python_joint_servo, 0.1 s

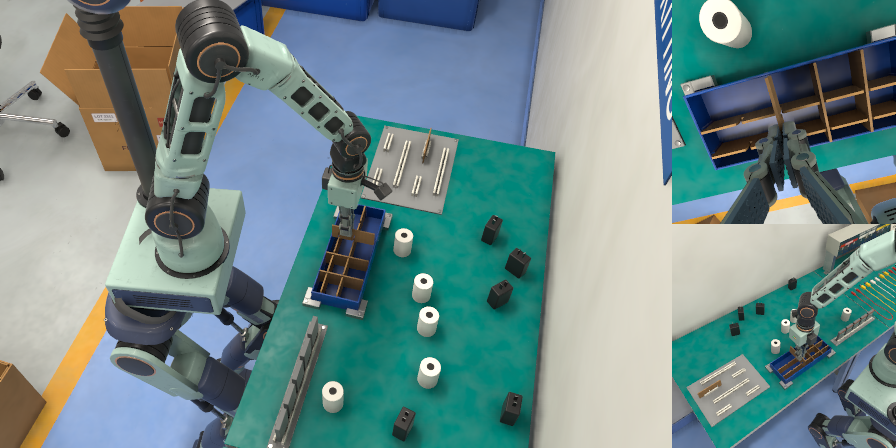R joints -7 13 19 134 -8 33 41, 333 137 881, 0 0 -100, -16 -99 0, 2. Torso joints 317. Base. Camera 405 -733 2000, -7 61 -79, 99 11 0
arm.servo_j([-0.121, 0.232, 0.326, 2.343, -0.132, 0.582, 0.708])
arm.gripper.move(0.002)
torso.move(0.317)
base.move(0.000, 0.000, 0.000)

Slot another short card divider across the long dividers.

arm.servo_j([-0.139, 0.277, 0.309, 2.354, -0.163, 0.526, 0.737])
arm.gripper.move(0.000)
